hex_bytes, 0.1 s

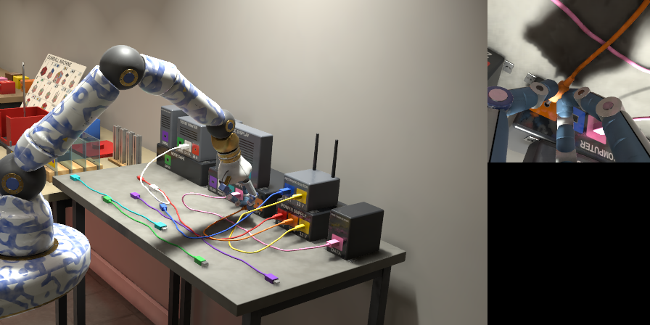R 38 610 1698, 29 92 26, -68 1 73, 4, tips 0 -21 145, 0 0 145, -9 0 148. Base. Camera 653, 2 28 96, 100 -6 0

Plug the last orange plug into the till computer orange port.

7D47FF80380B8307FBC12800800800800800800800800800800800800
